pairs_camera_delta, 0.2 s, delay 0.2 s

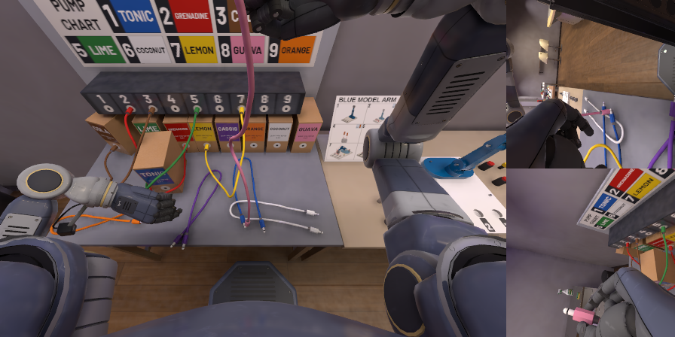R -31 -173 129, -89 23 -38, -45 -42 79, 5, tips 16 33 124, 16 60 126, 6 45 62, -11 43 55, -22 42 50. L -233 106 491, 35 6 94, -82 -47 33, 26, tips 15 -18 124, 15 -75 126, 6 -44 74, -10 -40 66, -22 -39 60. Base. Head 0 55. Camera 1447, 0 -57 -82

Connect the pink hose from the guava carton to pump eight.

R: position x=-1 y=+0 z=+0 rotation rx=+0.0 ry=+0.1 rz=-0.1 grip=-5 thumb thumb_x=+2 thumb_y=+14 thumb_z=-4 index index_x=+1 index_y=-14 index_z=-6 middle middle_x=+0 middle_y=+0 middle_z=+0 ring ring_x=+0 ring_y=+0 ring_z=+0 little little_x=+1 little_y=+0 little_z=+0 | L: position x=-1 y=+0 z=+0 rotation rx=+0.0 ry=+0.0 rz=-0.1 grip=-1 thumb thumb_x=+0 thumb_y=+0 thumb_z=+0 index index_x=+0 index_y=+0 index_z=+0 middle middle_x=+0 middle_y=+0 middle_z=+0 ring ring_x=+0 ring_y=+0 ring_z=-1 little little_x=+0 little_y=+0 little_z=-1 | base forward=-2 left=-78 turn_left=+0.1 | head pan=+0.1 tilt=-0.1
